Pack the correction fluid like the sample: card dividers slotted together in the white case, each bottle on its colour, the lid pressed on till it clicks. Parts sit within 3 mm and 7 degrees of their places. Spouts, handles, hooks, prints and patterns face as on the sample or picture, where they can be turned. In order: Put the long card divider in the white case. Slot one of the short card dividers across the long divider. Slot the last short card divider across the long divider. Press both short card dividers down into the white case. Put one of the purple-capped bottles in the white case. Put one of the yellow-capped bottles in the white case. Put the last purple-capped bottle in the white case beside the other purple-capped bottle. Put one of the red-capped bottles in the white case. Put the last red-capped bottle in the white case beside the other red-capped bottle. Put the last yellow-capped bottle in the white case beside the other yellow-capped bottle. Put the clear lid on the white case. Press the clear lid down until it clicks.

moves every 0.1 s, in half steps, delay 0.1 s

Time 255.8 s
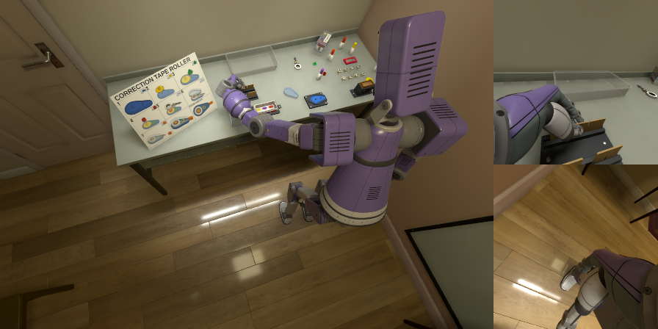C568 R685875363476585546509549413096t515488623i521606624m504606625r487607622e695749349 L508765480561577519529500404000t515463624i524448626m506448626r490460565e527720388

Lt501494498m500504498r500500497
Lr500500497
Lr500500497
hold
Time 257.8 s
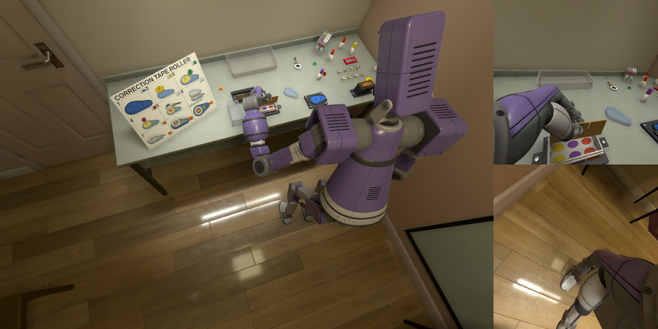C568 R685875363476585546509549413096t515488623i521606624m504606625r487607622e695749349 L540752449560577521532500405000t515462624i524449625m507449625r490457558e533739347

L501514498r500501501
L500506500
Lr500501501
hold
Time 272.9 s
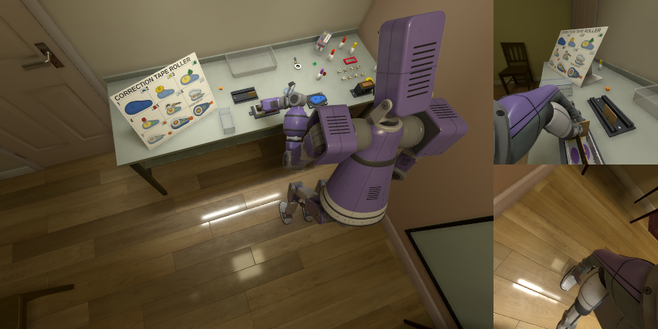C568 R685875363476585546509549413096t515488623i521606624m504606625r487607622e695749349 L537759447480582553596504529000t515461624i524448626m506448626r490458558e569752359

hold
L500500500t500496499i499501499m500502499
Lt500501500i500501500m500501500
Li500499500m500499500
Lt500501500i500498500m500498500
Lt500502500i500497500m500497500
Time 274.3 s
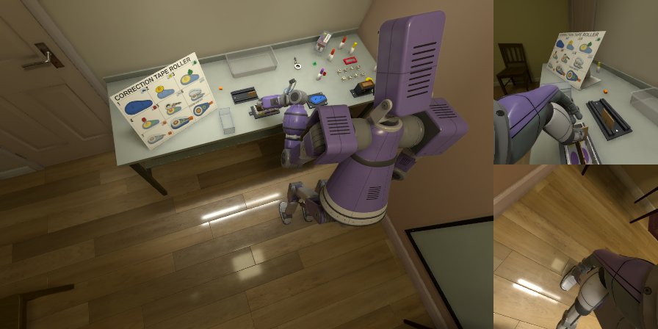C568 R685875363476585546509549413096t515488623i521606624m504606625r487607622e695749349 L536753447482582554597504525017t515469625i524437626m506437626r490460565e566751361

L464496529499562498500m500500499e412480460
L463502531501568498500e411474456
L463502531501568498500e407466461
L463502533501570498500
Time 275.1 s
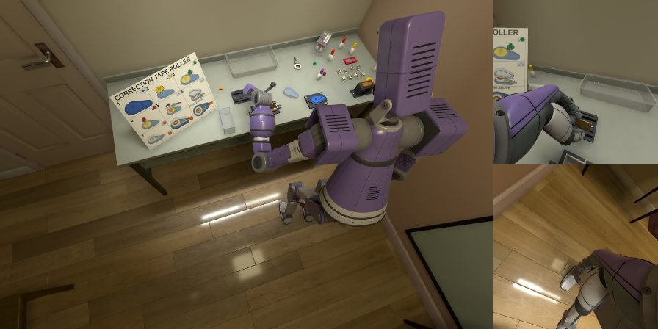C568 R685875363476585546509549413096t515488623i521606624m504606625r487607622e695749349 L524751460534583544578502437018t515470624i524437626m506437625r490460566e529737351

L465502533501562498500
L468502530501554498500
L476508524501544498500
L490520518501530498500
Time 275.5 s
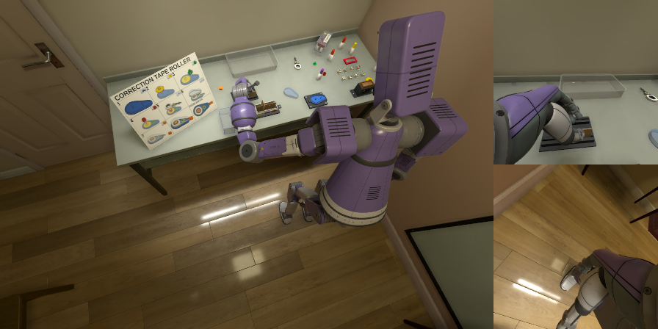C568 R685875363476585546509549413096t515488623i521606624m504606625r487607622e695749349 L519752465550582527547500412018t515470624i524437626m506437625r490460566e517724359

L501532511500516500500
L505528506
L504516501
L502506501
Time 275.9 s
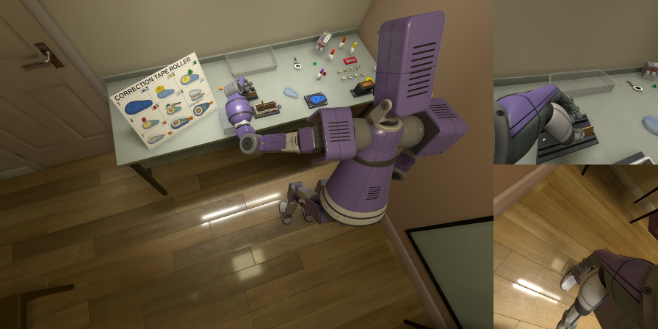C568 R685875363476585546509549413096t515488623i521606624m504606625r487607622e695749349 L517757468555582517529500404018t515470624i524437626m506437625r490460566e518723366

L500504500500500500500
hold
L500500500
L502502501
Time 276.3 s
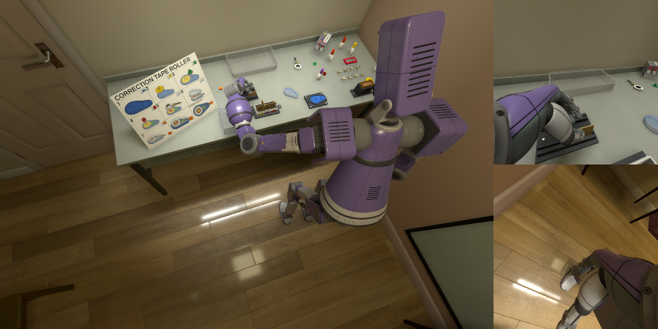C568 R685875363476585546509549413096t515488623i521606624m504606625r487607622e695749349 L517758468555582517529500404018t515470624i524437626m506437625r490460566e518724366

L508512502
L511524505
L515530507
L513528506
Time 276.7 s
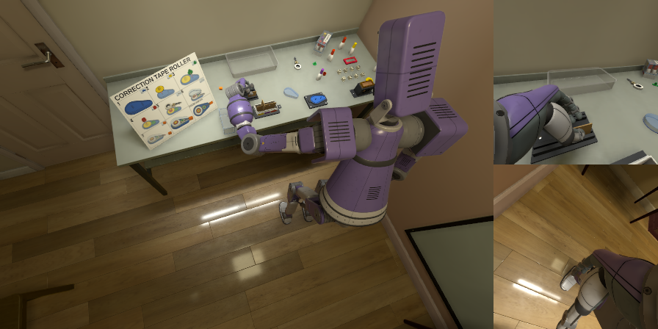C568 R685875363476585546509549413096t515488623i521606624m504606625r487607622e695749349 L519761469555582517529500404018t515470624i524437626m506437625r490459566e519725366

L510520503
L506510502
L502506501
hold
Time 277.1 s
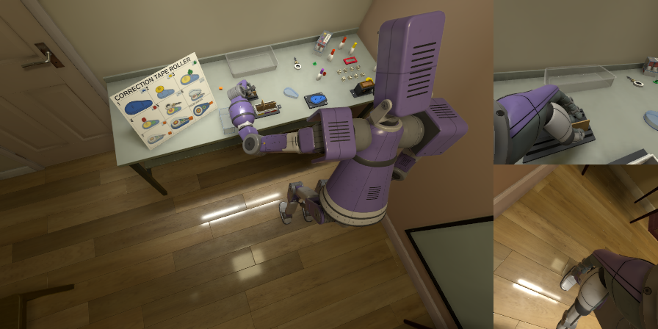C568 R685875363476585546509549413096t515488623i521606624m504606625r487607622e695749349 L521764470555582517529500404018t515470624i524437626m506437625r490460566e521726367

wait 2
Lt500495500i500506500m500504500
L502500501
Lt500495500i499507499m500505500
Lt500495500i499507499m500505500
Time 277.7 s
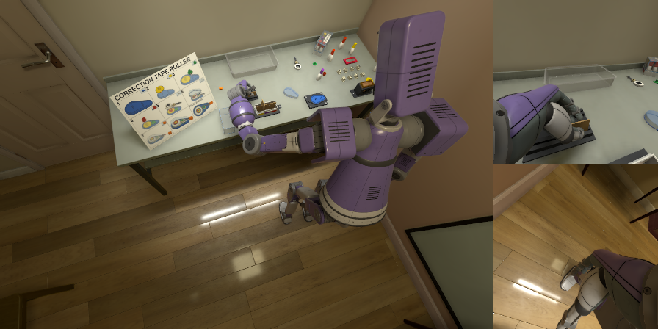C568 R685875363476585546509549413096t515488623i521606624m504606625r487607622e695749349 L521764470555582517529500404011t515466625i524441626m506440625r490459566e521727367

Lt500495500i500506500m500505500
Lt500495500i500504500m500505500
Li500502500m500505500
Lt500496498i499502499m500500499
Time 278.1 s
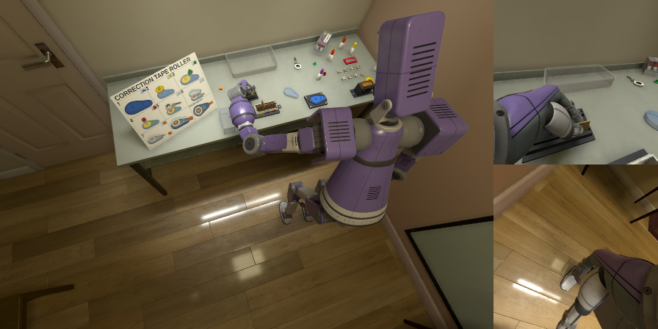C568 R685875363476585546509549413096t515488623i521606624m504606625r487607622e695749349 L521765470555582517529500404000t515462625i524447626m506446625r490459566e521727367

L500500500t500492497i499504498m500501498r500500498
Lr500500497
Li499505499m500503499r500500497
Lt501493498r500500497
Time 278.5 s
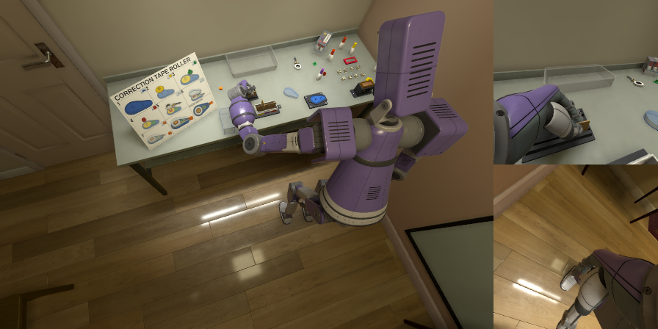C568 R685875363476585546509549413096t515488623i521606624m504606625r487607622e695749349 L521765470555582517529500404000t515460624i524448625m506446625r490459565e521727367

Li499505498r500500497
L500498500
L500486500r500500497
L500468500
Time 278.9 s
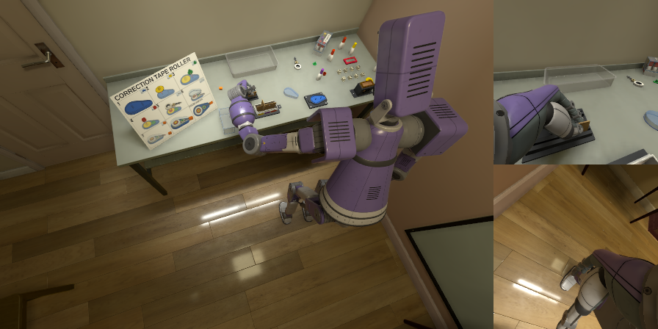C568 R685875363476585546509549413096t515488623i521606624m504606625r487607622e695749349 L521764470555582517529500404000t515461625i524448626m507447625r490459561e521727367

L500448500
L500434500r500499499
L500418500
L500412500
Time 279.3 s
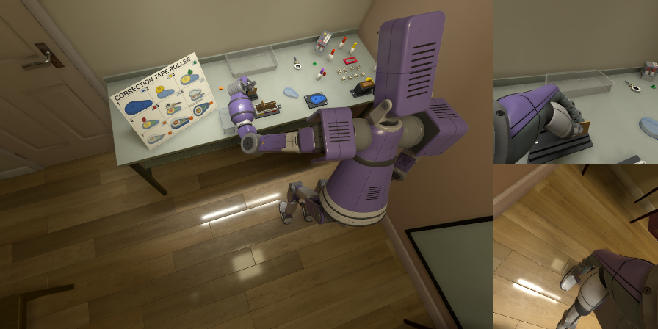C568 R685875363476585546509549413096t515488623i521606624m504606625r487607622e695749349 L521757470555582517529500404000t515461624i524448625m507446625r490459558e518724366

L500430500
L500460500
L500484500
hold
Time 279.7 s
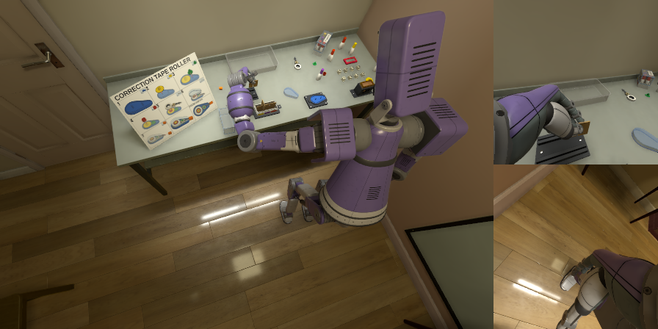C568 R685875363476585546509549413096t515488623i521606624m504606625r487607622e695749349 L521741470555582517529500404000t515461624i524448625m507446625r490458558e515719367

hold
hold
B502498499
B506493497
B510487494
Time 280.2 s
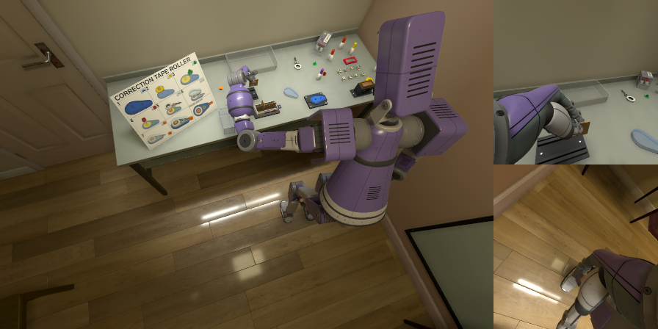C568 R685875364477585546509549413096t515488623i521606624m504606625r487607622e696749349 L522740470555582517529500404000t515461624i524448625m507446625r490458558e515718367

B514482491
B517477489
B520473488
B523469486
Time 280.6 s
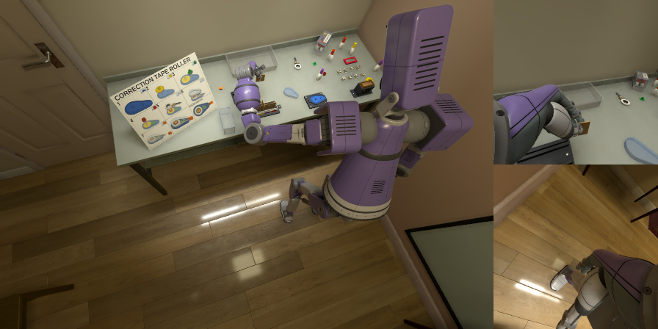C568 R692875368478585547507549413096t515488623i521606624m504606625r487607622e702749353 L531740478555582515527500404000t515461624i524448625m507446625r490458558e522719376

B526466485
B528464483
B529462483
B529462482
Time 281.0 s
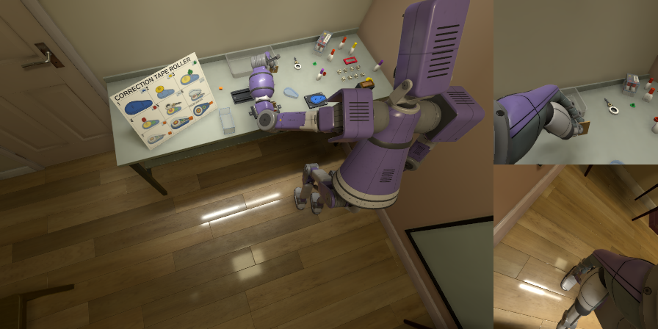C568 R708875378480585548502549413096t515488623i521606624m504606625r487607622e716749361 L553740496556582512522500402000t515461624i524448625m507446625r490458558e537718392

B528462482
B528462482
B527464484
B525467485
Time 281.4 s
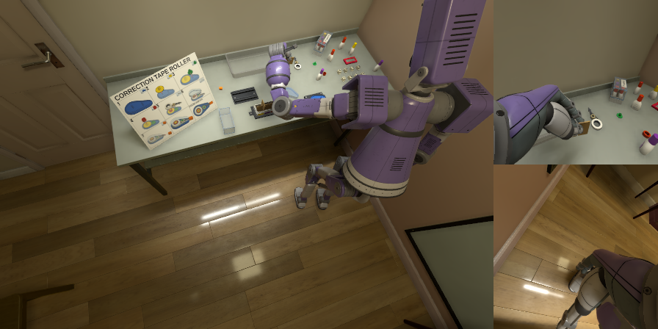C568 R725875387482585549498549413096t515488623i521606624m504606625r487607622e732749370 L576740513557582510517500401000t515461624i524448625m507446625r490458558e555718410

Lt502492497r500499499 B522471486
B519474488
B517478490
B513483492
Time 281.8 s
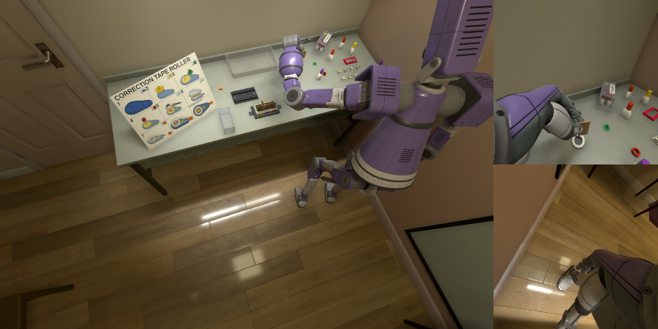C568 R738875394484585549494549413096t515488623i521606624m504606625r487607622e745749377 L594740525557582507513500401000t516460624i524448625m507446625r490458557e570718424

B509488494
B505493497
L498498498
hold
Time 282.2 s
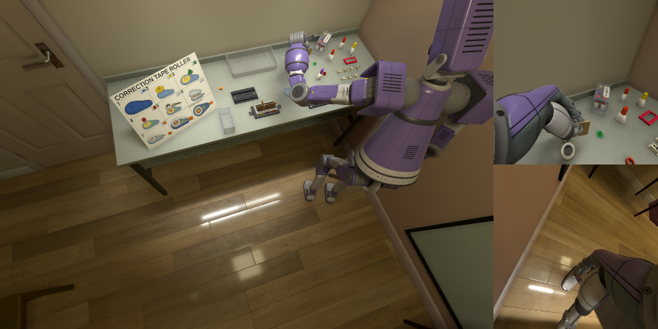C568 R743875396485585550493549413096t515488623i521606624m504606625r487607622e751749379 L602740530557582506512500401000t516460624i524448625m507446625r490457557e577718430

hold
hold
hold
L490502485500490500500
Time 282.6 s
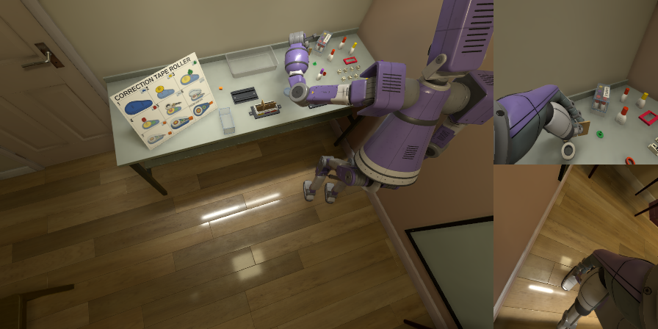C568 R743875396485585550493549413096t515488623i521606624m504606625r487607622e751749379 L601740529557582507512500401000t516460624i524448625m507446625r490457557e576718430

L476504465500478500500
L463506441500466500500
L454508426500456500500
L444508409500444500500e494522380
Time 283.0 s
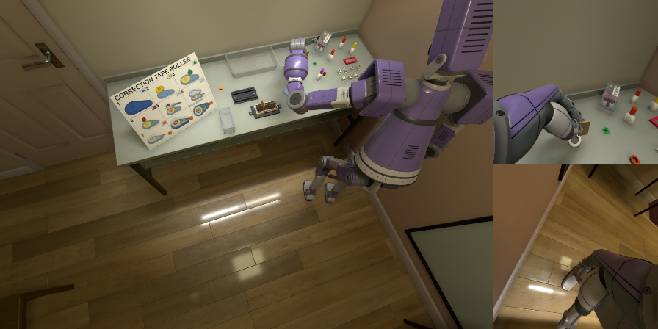C568 R743875396485585550493549413096t515488623i521606624m504606625r487607622e751749379 L597740523556582515526500403000t516460624i524448625m507446625r490457557e573719419

L436510394500436500500e521542372
L429510387500432500500e543550378
L427512385500428500500
L427512387498428500500
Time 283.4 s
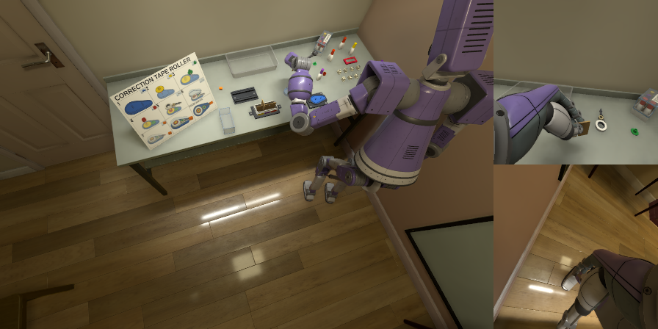C568 R743875396485585550493549413096t515488623i521606624m504606625r487607622e751749379 L583742503544582538565500424000t516460624i524448625m507446625r490457557e576726394

L429512389498430500500
L429514389498430500500
L431514389498430500500
L432514393498430500500
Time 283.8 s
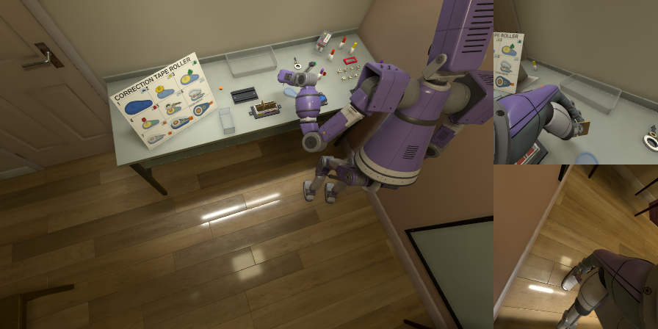C568 R743875396485585550493549413096t515488623i521606624m504606625r487607622e751749379 L565744477516582555596500472000t516460624i524448625m507446625r490457557e591735375

L436516398498432500500e560522473
L446514413498442500500e546516483
L456512428498452498500e535514494
L466512448500464498500e524512501
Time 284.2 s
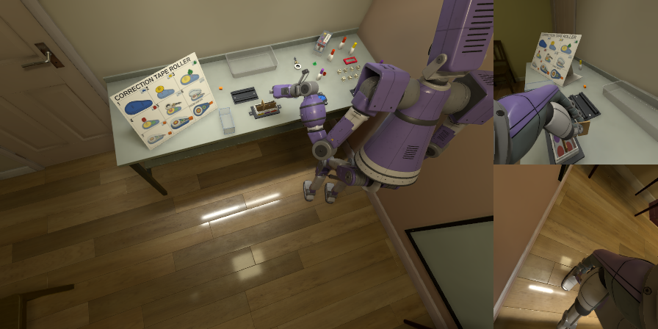C568 R743875396485585550493549413096t515488623i521606624m504606625r487607622e751749379 L551746456490582557599500516000t516460624i524448625m507446625r490457557e603739368

L476514465500474500500
L488514482498486500500
L497514494
hold
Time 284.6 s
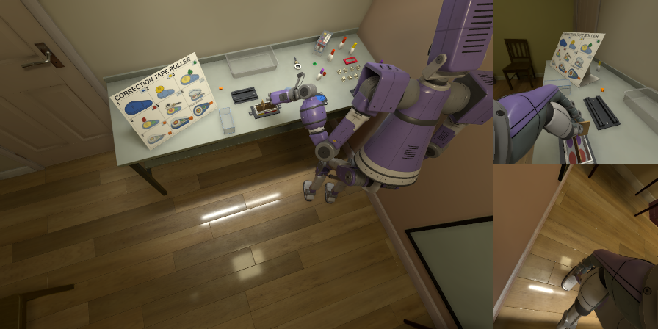C568 R743875396485585550493549413096t515488623i521606624m504606625r487607622e751749379 L547749450482582554595500532000t516460624i524448625m507446625r490457557e607741368

hold
hold
L500502500500496498500
L500502498498492496500
L500504498498492496500
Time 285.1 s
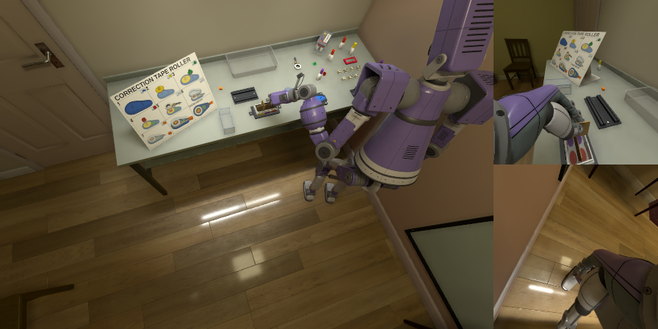C568 R743875396485585550493549413096t515488623i521606624m504606625r487607622e751749379 L547750450482582554595499533000t516460624i524448625m507446625r490457557e608741369

L500506500
L500508500
L500506500
hold
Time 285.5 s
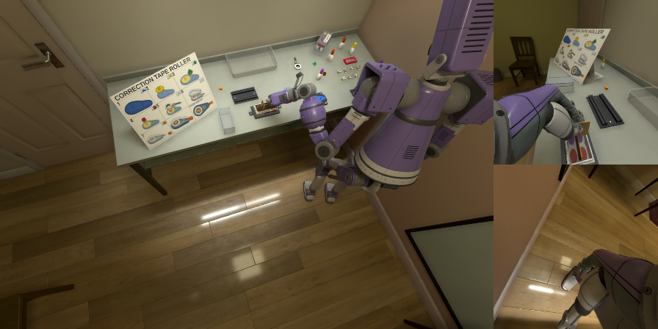C568 R743875396485585550493549413096t515488623i521606624m504606625r487607622e751749379 L547751449481583553593498536000t516460624i524448625m507446625r490457557e608742370

hold
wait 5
L500502500
L498504500
L498508500
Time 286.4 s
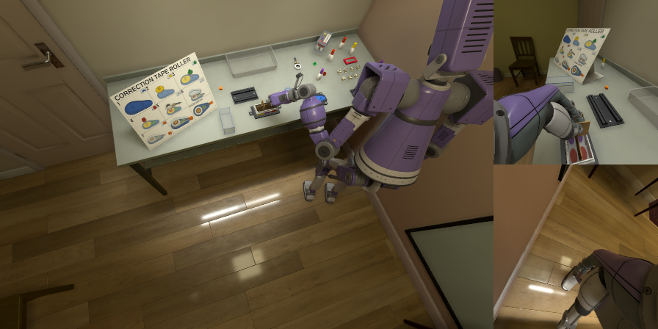C568 R743875396485585550493549413096t515488623i521606624m504606625r487607622e751749379 L547751449481583553593498536000t516460624i524448625m507446625r490457557e608742370

L500510500
L502516500
L502520500
L500518500
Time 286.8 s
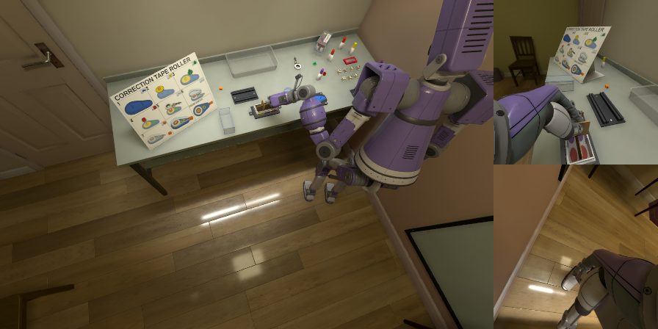C568 R743875396485585550493549413096t515488623i521606624m504606625r487607622e751749379 L546754449481583553593498536000t516460624i524448625m507446625r490457557e609742370

L500514500
hold
hold
hold
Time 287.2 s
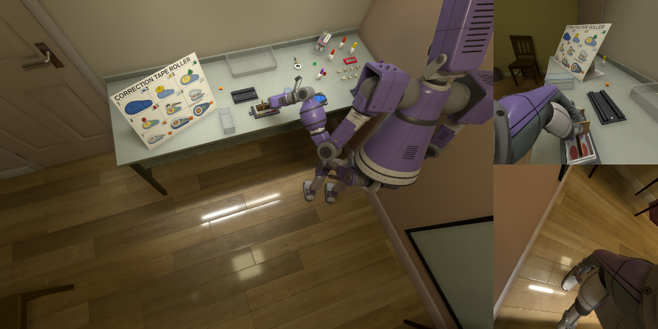C568 R743875396485585550493549413096t515488623i521606624m504606625r487607622e751749379 L547756449481583553593498536000t516460624i524448625m507446625r490457557e611743369

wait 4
L498502500500500498500
L498504500500502496500
L498510500
L500514500500500498500e498496496
L500516500e495494491
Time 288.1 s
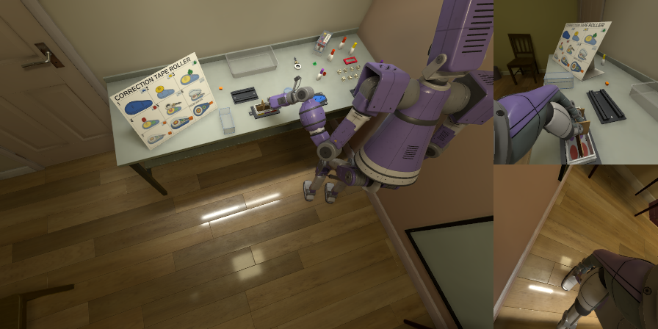C568 R743875396485585550493549413096t515488623i521606624m504606625r487607622e751749379 L546757449483583553594496535000t516460624i524448625m507446625r490457557e610743369

L500512500e493492491
L500508500e495494493
Lt501493498m499503498
hold
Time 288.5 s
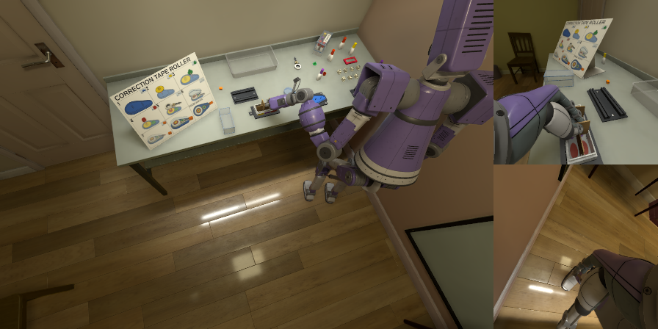C568 R743875396485585550493549413096t515488623i521606624m504606625r487607622e751749379 L546759449483583553593496536000t516460624i524448625m507446625r490457557e609741368

hold
Lt501496499i499502499m500502499
L500500500t500499500i500499500m501500500
Lt500501500m500499500
Lt500502500i500498500m500498500
Lt500502500i500498500m500498500
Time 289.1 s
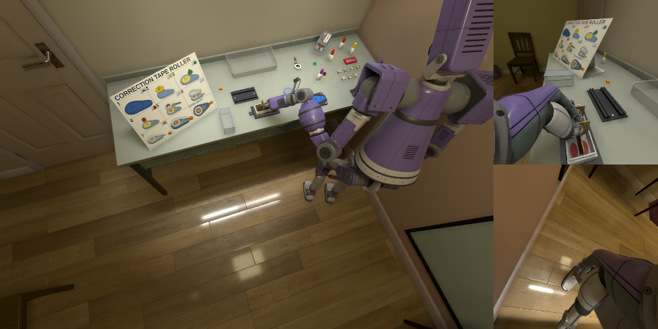C568 R743875396485585550493549413096t515488623i521606624m504606625r487607622e751749379 L546759449483583553593496536001t516462625i524447625m507445625r490457557e609741367

Lt500503500i500497500m500497500
Lt500504500i500493500m500495500r500501503
L500496500i500495500r500501505
L500488500t500507500i500491500m500491501r500501505
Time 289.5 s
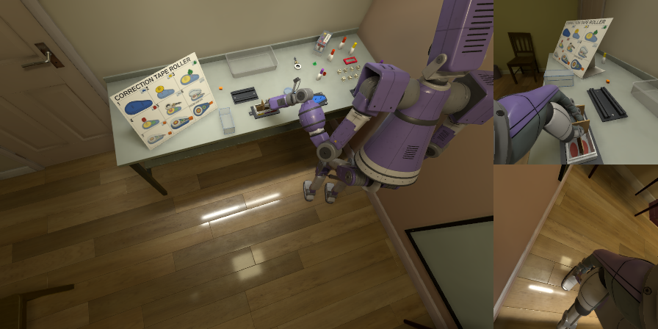C568 R743875396485585550493549413096t515488623i521606624m504606625r487607622e751749379 L546759449483583553593496536009t515466624i524442625m506441624r490458559e609741367

L500478500t500507500i500493500m500491501r500501505
L498470500500502502500m500495500r500501504
L494470501497508506500m500499500
L486484502497516512500
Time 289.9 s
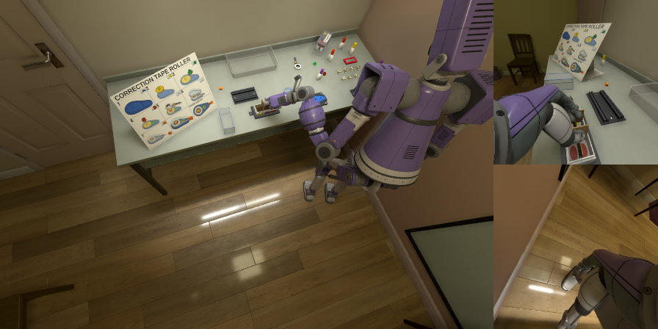C568 R743875396485585550493549413096t515488623i521606624m504606625r487607622e751749379 L546754449483583553594497534024t515472624i524434625m507433625r490460565e608741368

L482498502496522516500r500500501
L482502500494524517500
L484500500496522516500
L488500501499514510500
